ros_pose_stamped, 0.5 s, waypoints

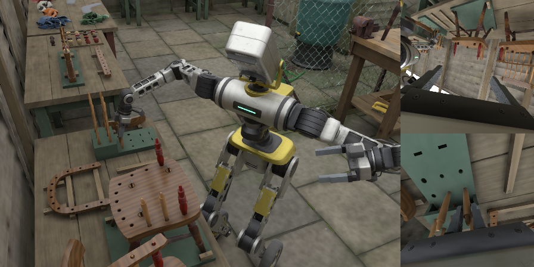R 196 -639 122, 23 -14 -96, 52 85 0, 20. L 254 328 474, 38 -86 -34, 91 41 0, 110. Base. Camera 1049 451 1089, -67 -47 -58, -59 81 3
right_pose: {position: {x: 0.1958, y: -0.6391, z: 0.1224}, orientation: {x: 0.267, y: 0.954, z: -0.037, w: 0.129}}
right_gripper: {position: 0.0199}
left_pose: {position: {x: 0.2536, y: 0.3280, z: 0.4737}, orientation: {x: 0.446, y: 0.687, z: -0.312, w: 0.482}}
left_gripper: {position: 0.1100}
base: {forward: 0.0000, left: 0.0000, turn_left: 0.000}

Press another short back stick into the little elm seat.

right_pose: {position: {x: 0.1968, y: -0.6382, z: 0.1504}, orientation: {x: 0.267, y: 0.954, z: -0.037, w: 0.129}}
right_gripper: {position: 0.0002}
